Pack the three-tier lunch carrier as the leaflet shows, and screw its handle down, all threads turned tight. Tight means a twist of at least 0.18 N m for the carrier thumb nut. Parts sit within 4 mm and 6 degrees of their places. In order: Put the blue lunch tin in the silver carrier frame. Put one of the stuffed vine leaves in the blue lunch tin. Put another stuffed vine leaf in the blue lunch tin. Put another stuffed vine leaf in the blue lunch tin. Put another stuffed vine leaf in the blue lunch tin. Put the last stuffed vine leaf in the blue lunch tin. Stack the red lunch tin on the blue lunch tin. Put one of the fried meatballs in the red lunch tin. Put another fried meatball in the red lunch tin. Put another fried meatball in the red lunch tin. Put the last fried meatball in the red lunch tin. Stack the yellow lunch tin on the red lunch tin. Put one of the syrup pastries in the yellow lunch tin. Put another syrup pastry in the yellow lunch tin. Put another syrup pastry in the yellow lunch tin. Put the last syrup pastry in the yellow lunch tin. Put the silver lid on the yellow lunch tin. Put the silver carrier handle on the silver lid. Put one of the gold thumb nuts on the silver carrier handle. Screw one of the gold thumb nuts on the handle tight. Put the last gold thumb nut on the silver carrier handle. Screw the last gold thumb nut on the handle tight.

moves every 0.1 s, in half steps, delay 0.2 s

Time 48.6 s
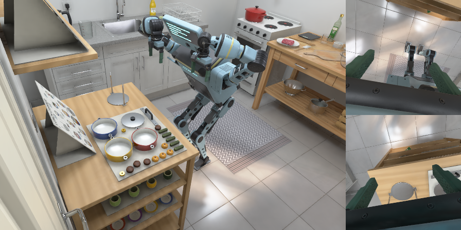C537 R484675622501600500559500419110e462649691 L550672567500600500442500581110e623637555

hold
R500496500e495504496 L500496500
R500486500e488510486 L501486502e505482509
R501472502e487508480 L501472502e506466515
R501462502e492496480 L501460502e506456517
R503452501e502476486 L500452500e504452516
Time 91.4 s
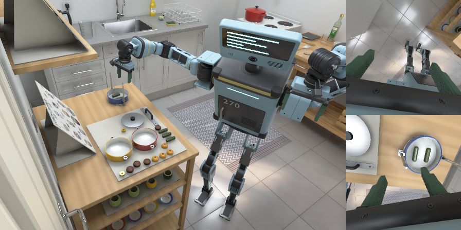C537 R439693579491599504414490550068e500658626 L628634437500600500416500554110e700595462

R570514426498464496500
R568518427500464496500
R567520429499464494500
R569522429497464495500
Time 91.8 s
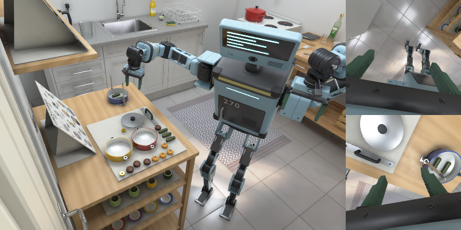C537 R455695563492600502403492525068e500659626 L628635437500600500416500554110e700595462

R567522429498466496500
R568524431500466496500
R567528429500464496500
R567532429500464496500
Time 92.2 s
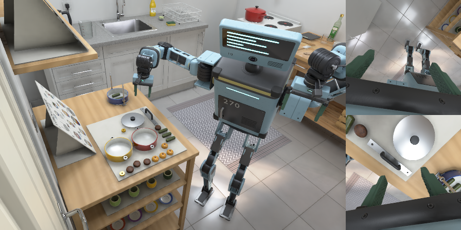C537 R470700548495600500400495498068e496658622 L628635437500600500416500554110e700595462

R567534429501466497500
R566538432501466497500
R565542433500468496500
R562550437500470496500
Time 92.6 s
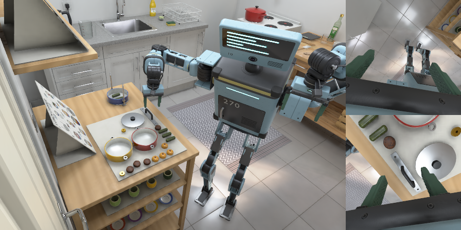C537 R486707533497600500404497471068e488659612 L628635437500600500416500554110e700595462

R557558441501470497500
R543556457499476498500
R526548476499484498500e489510465
R511534490500490500500
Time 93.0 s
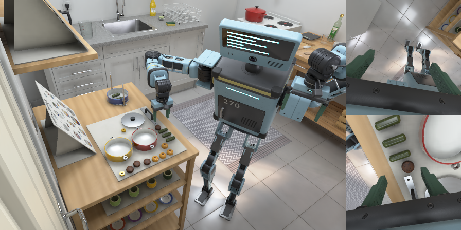C537 R499719519500600500413500450068e480663596 L628635436500600500416500553110e700595462

R503514496
hold
hold
hold
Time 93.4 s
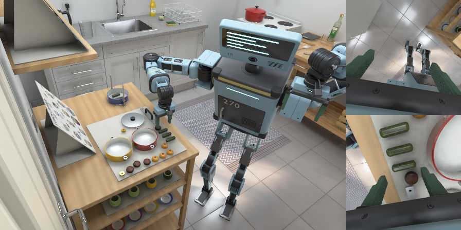C537 R501725517500600500417500445068e478665591 L628634437500600500416500554110e700595462

hold
R499516498499500498500
R499532498
R499546498499500498500
R499552498
R500544500
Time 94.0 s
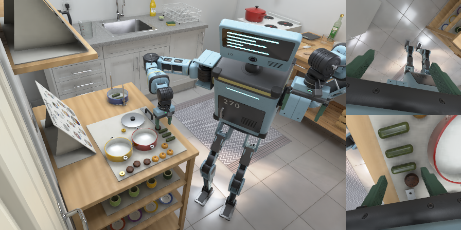C537 R501728517501600500417501445068e478666591 L628635437500600500416500554110e700595462

R500528500
R500514500
hold
hold
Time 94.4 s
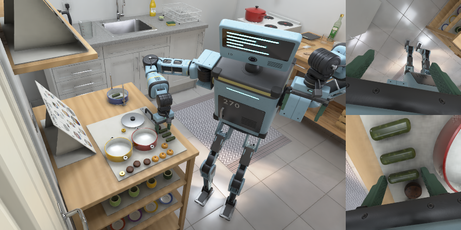C537 R501737517501600499417501445068e478668590 L628635437500600500416500554110e700595462

hold
R500500500500498500497
R500500500500498500496
hold
R500500500500500500497
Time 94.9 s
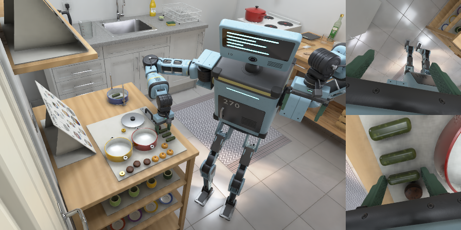C537 R501738517501600499417501444065e478669590 L628635437500600500416500554110e700595462

hold
R500500500500500500497
hold
hold
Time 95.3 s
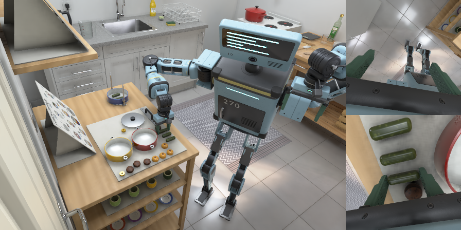C537 R501738517501600499417501444061e478669590 L628635437500600500416500554110e700595462

R500490500
R500472500500502500497
R492450506500502500496
R480432522500500500509
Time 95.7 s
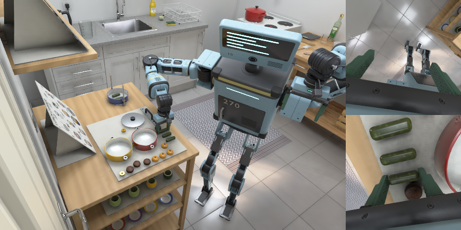C537 R501737517501600499417501444058e478668590 L628635437500600500416500554110e700595462

R464428539501498497497
R452436552501498497496
R444442558502498499509
R441446560502498499497
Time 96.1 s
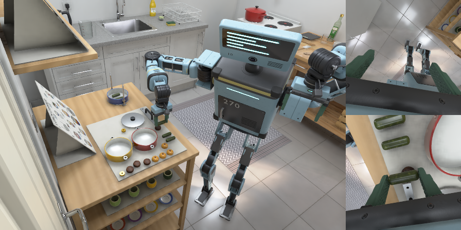C537 R497724522502600499417501444057e481664598 L628635436500600500416500554110e700595462

R439450561
R438452563500498500500
R437454566502498499509e531496543
R437458566502498499497e527502535
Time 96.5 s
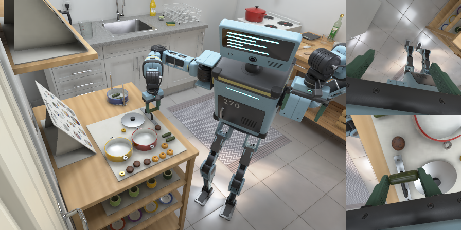C537 R484712534503600500418502443056e488659612 L628635436500600500416500554110e700595462

R435460567502498499509e524502530
R435462567503498501500
R435464567503498501500
R434466568
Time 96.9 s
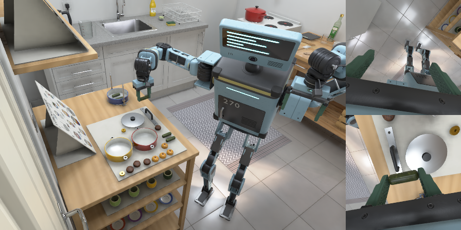C537 R469702549503600500419503442056e495659621 L628634437500600500416500554110e700595462

R433472571502498499500
R432474569
R432478569500498500500e504486503
R431484571503498501500e502474499
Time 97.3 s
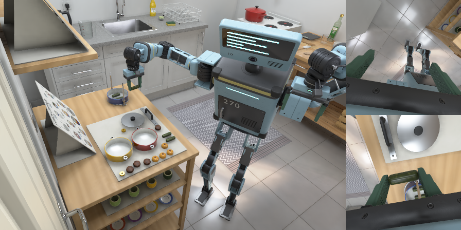C537 R454694564504600501420503440056e498658624 L628635437500600500416500554110e700595462

R429492572503498501500e496474493
R428502571
R432516569501498502500
R435536565503498501500
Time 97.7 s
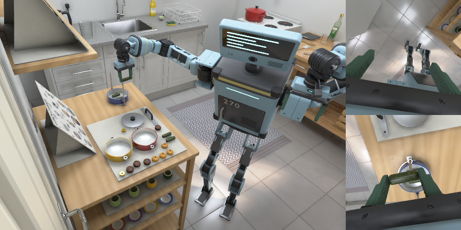C537 R439691580504600501421504439056e498654623 L628635437500600500416500554110e700595462

R444556553503498501500
R460574536
R476576524503498501500
R489562510
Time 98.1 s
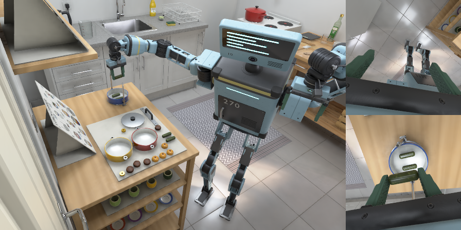C537 R425698594505600502422505438056e494654619 L628635437500600500416500554110e700595462

R496538502
R500516500
hold
hold
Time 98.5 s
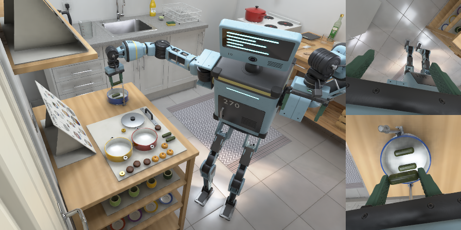C537 R421711597504600503422505438056e493655618 L628635437500600500416500554110e700595462

hold
R499518498
R500540500
R500562500
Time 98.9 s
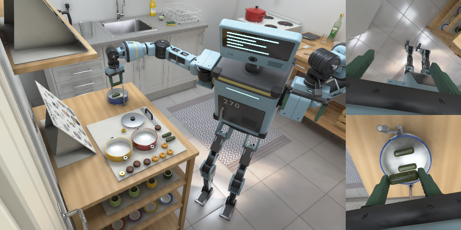C537 R421712597504600503422505438056e493655618 L628635437500600500416500554110e700595462

R498574501
R500578500
R500572500
R500554500
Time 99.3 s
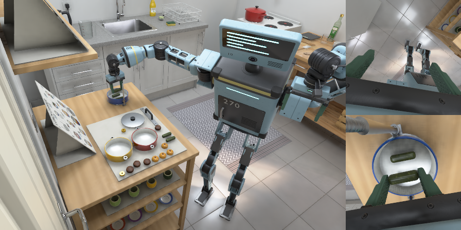C537 R422726597505600503422505438056e492656617 L628635437500600500416500554110e700595462

R499534498
R505516493
R512506485
R517500480e508502512
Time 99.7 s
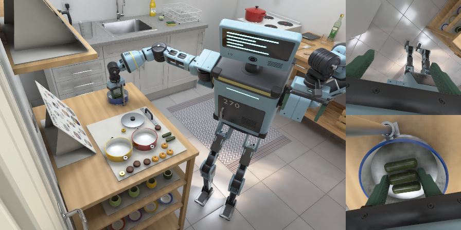C537 R422737597504600503422505438056e490658615 L628635437500600500416500554110e700595462

R516500483
R508500489
hold
hold
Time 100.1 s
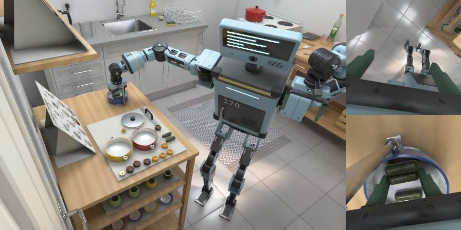C537 R425737593504600503422505438056e492658617 L628635437500600500416500554110e700595462

hold
R500500500498500501510
R500500500498500501507
R500500500500500500500
hold
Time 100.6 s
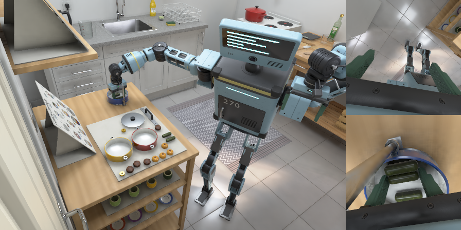C537 R425737593504600502422505438066e492658617 L628635437500600500416500554110e700595462

R500488500
R500468500
R502446499
R504424495
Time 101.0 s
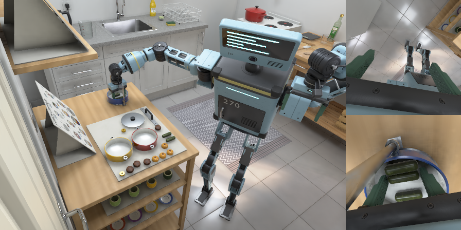C537 R425736593504600502422505438063e492658617 L628635436500600500416500554110e700595462

R518416482
R536422461500502500500
R552436444
R562452432500502500500e518496518
